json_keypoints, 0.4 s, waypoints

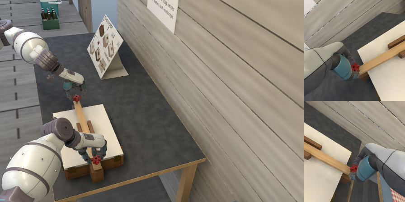R 687 -263 123, 7 0 -100, 100 0 7, 17, tips 23 31 153, 23 80 154, 9 56 78. L 685 166 128, 0 0 -100, -100 -1 0, 17, tips 21 -32 153, 23 -82 154, 9 -56 79. Base. Camera 553 -1040 1050, 33 71 -62, 93 -37 7
{"right": {"points": [678.8, -263.1, 242.8, 668.2, -263.2, 121.8, 705.1, -263.0, 124.2], "thumb": [22.8, 30.8, 153.2], "index": [23.1, 80.3, 154.3], "middle": [8.7, 56.1, 78.2]}, "left": {"points": [685.5, 166.3, 247.7, 666.7, 165.8, 127.7, 703.7, 166.0, 127.6], "thumb": [21.4, -31.5, 153.1], "index": [23.1, -81.9, 154.5], "middle": [8.6, -56.1, 78.6]}, "base": [0.0, 0.0, 0.000]}

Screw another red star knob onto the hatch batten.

{"right": {"points": [678.8, -263.2, 234.0, 675.7, -263.3, 113.5, 697.9, -263.2, 115.0], "thumb": [23.8, 44.8, 150.2], "index": [25.1, 70.6, 151.3], "middle": [8.7, 56.1, 77.2]}, "left": {"points": [685.7, 166.9, 236.4, 674.4, 166.5, 116.4, 696.3, 166.6, 116.3], "thumb": [22.4, -48.9, 149.0], "index": [25.3, -65.2, 150.5], "middle": [8.7, -56.1, 78.7]}, "base": [-0.1, 0.0, 0.000]}
